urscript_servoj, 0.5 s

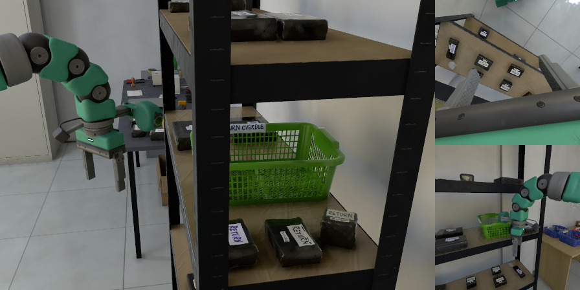R joints 18 0 3 20 -7 33 -18, 382 -152 1111, 1 -1 -100, 2 100 -1, 94. Torso joints 172. Camera -181 -861 1549, 76 53 -38, 57 -82 0
servoj([0.3067, 0.0054, 0.0602, 0.3441, -0.1261, 0.5785, -0.3097])
rq_move(37)
set_torso([0.172])

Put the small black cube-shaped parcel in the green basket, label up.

servoj([0.4606, 0.0002, 0.0873, 0.3435, -0.1870, 0.5324, -0.2228])
